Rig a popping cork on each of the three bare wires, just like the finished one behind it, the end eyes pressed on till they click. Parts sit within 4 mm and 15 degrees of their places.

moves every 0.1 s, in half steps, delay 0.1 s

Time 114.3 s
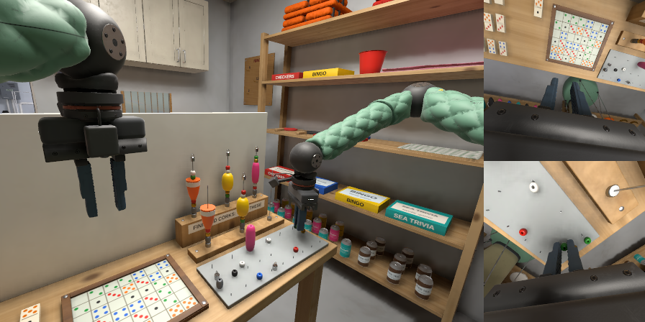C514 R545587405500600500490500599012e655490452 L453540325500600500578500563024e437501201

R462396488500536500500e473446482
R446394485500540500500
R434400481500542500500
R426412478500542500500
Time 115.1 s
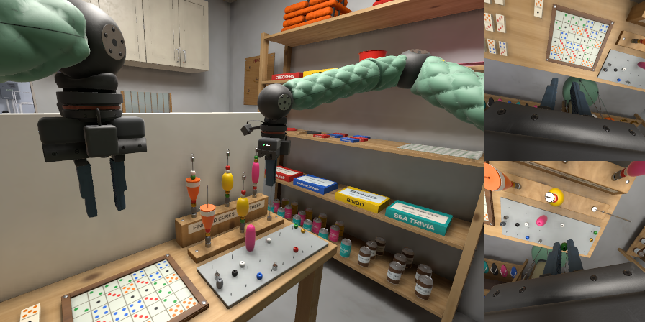C514 R516552397501600500544500590012e632468441 L453540325500600500578500563024e437501201

R399450470501540501500e396476457
R395460471499540501500e393482454
R395468471500540503500
R408480473501536501500
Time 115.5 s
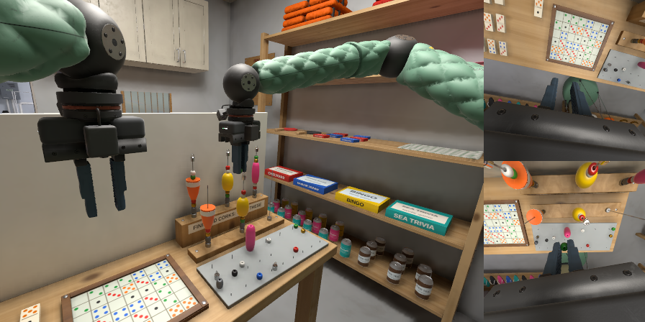C514 R492543391500600500571500571012e612463431 L452540325500600500578500563024e437501201

R419490476501530501500e410506460
R441508483e429514473
R459518488
R482520495
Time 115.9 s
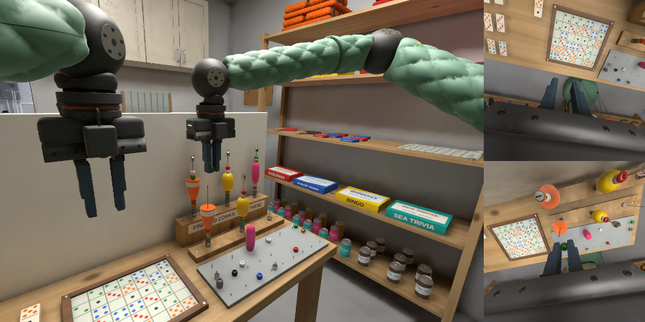C514 R480545387500600500577500564012e599463425 L453540325500600500578500563024e437501201

R496516498
R504508499
R504500499500502500500
hold
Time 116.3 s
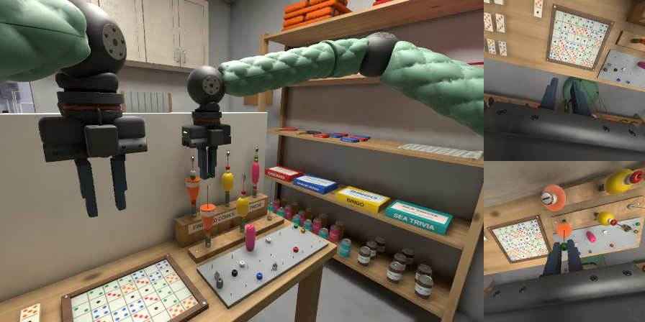C514 R480547387500600500577500564012e598464425 L453540325500600500578500563024e437501201

hold
R503510497
R503522497
R503524497
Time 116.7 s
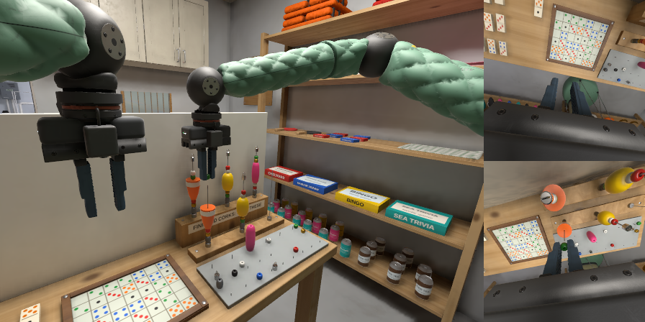C514 R480550387500600500578500563012e597465426 L453540325500600500578500563024e437501201

R503518500
R503518500e485514498
R504522499
R504530499
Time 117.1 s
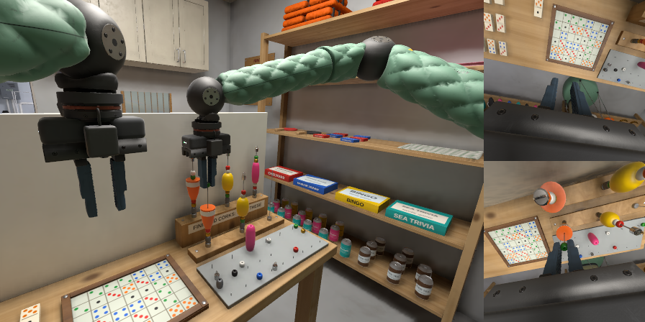C514 R480555387500600500578500563012e596467426 L453540325500600500578500563024e437501201

R503540500
R503542500
R503534500
R503518500
